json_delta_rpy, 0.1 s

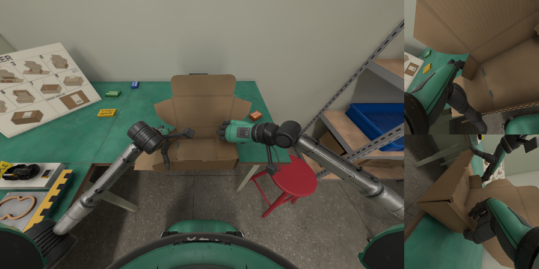R 453 -109 874, 59 5 -80, 5 99 9, 38, tips 15 20 124, 21 73 126, 4 73 125, -12 68 122, -27 70 109. L 401 135 855, -8 -1 -100, -98 -20 8, 96, tips 15 36 108, 22 -128 110, 4 -130 108, -12 -131 105, -31 -125 83. Base. Head 0 46. Camera 124 0 1309, 62 0 -79, 0 -100 0

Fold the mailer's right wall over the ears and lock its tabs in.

{"left": {"position": {"x": -0.5, "y": 0.1, "z": -0.3}, "rotation": {"roll": -0.1, "pitch": 0.1, "yaw": 0.0}}}
